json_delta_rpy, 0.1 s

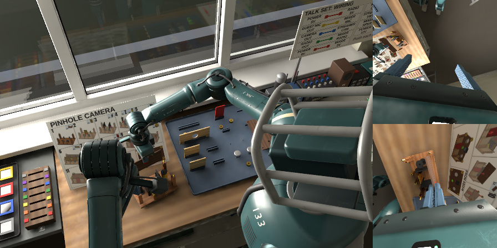R 540 -235 165, -1 0 -100, 74 -68 0, 3. L 390 147 566, 0 0 -100, 0 100 0, 110. Base. Camera 171 393 1226, 19 -60 -77, -96 -28 -2

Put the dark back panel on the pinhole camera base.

{"right": {"position": {"x": -0.6, "y": 0.2, "z": -4.3}, "grip": 0.00}}
